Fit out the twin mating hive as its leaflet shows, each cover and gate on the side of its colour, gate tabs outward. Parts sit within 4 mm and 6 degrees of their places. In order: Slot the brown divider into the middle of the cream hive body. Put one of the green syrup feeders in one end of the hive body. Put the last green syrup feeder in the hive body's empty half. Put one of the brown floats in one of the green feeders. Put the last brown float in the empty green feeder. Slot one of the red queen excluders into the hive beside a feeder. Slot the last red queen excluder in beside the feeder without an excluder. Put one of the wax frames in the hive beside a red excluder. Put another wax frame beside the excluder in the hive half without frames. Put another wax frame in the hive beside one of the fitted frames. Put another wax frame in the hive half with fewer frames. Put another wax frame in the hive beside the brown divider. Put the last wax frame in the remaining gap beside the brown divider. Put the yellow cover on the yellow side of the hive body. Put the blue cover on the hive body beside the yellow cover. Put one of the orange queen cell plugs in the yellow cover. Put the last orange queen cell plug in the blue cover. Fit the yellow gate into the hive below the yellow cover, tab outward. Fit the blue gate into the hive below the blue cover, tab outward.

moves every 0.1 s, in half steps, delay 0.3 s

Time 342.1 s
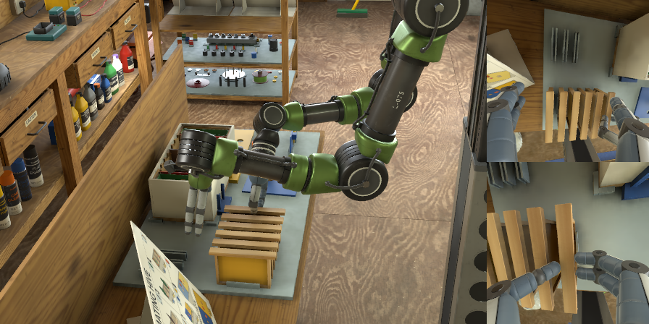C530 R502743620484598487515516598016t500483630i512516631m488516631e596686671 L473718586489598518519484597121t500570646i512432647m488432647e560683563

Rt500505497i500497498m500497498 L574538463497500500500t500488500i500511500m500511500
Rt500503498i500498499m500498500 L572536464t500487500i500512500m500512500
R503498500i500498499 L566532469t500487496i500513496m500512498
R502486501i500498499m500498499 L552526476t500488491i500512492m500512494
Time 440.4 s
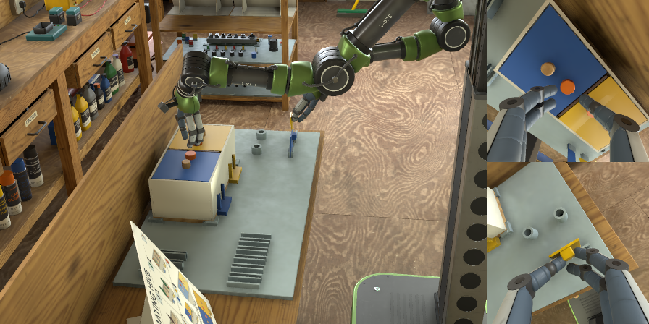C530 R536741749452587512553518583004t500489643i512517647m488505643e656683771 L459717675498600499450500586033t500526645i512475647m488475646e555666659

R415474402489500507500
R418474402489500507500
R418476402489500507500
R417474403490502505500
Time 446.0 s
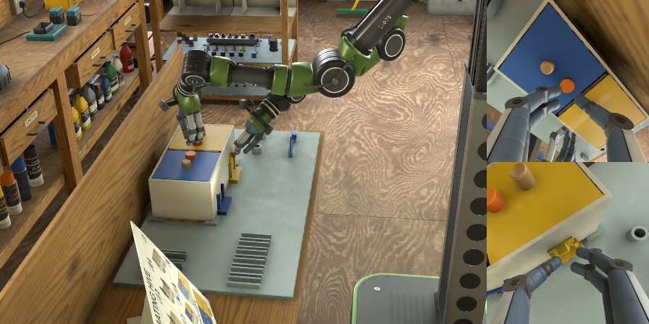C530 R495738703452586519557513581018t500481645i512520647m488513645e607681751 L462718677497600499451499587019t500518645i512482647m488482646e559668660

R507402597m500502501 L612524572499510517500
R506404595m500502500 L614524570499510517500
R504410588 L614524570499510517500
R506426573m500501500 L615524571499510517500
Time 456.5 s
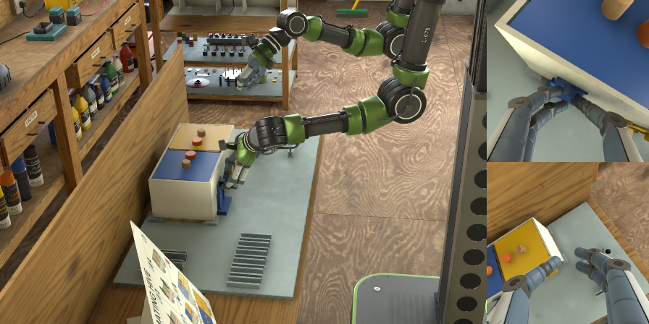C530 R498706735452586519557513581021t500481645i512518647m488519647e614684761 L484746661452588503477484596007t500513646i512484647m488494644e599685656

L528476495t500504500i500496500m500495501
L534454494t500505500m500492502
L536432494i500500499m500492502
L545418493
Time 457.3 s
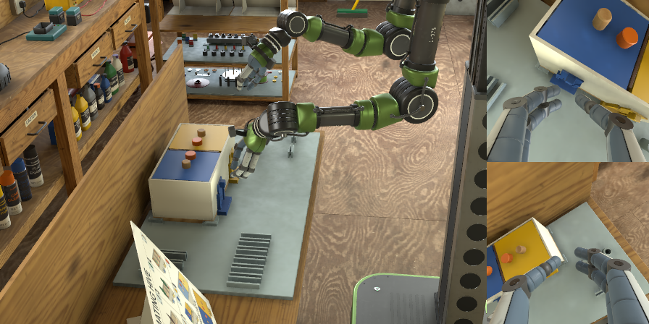C530 R498706735452586519557513581021t500481645i512518647m488519647e614684761 L493731660452588503477484596021t500520646i512481646m488483646e609686657

L542452494
L524472497
hold
hold
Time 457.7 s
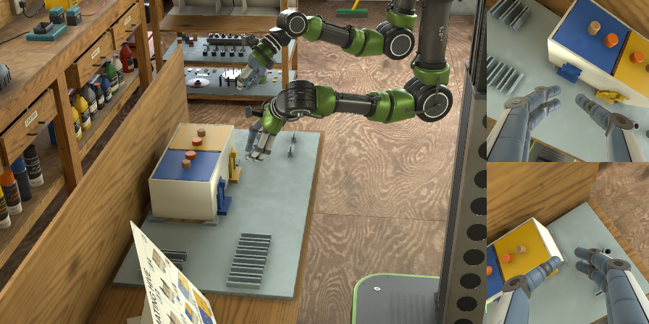C530 R498706735452586519557513581021t500481645i512518647m488519647e614684761 L503719658452588503477484596021t500520646i512481647m488482647e617686659

hold
hold
hold
hold
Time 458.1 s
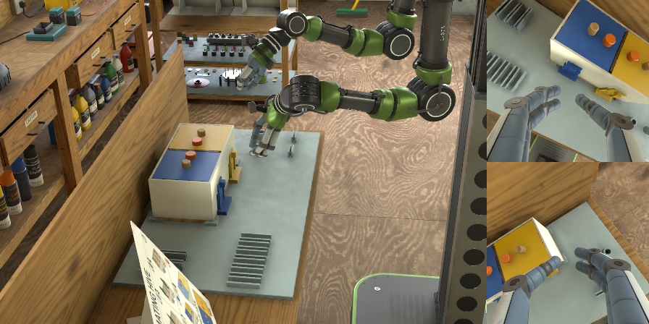C530 R498706735452586519557513581021t500481645i512518647m488519647e614684761 L504717657452588503477484596021t500520646i512481647m488482647e618686659

hold
hold
hold
hold
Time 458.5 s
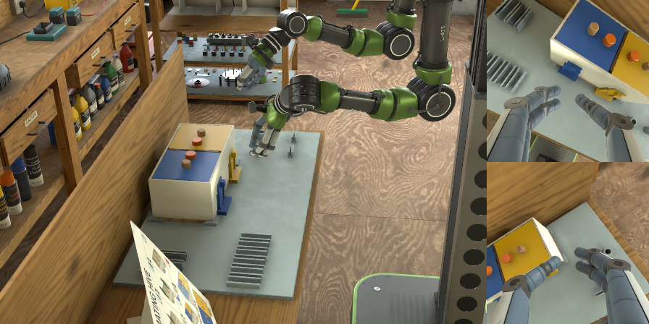C530 R498706735452586519557513581021t500481645i512518647m488519647e614684761 L505717657452588503477484596021t500520646i512481647m488482647e618686659

hold
hold
hold
hold
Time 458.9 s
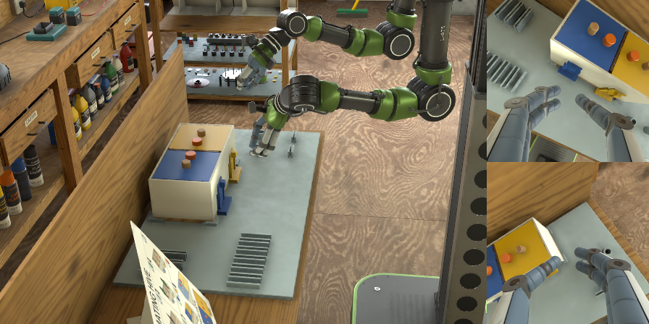C530 R498706735452586519557513581021t500481645i512518647m488519647e614684761 L504717657452588503477484596021t500520646i512481647m488482647e618686659

done
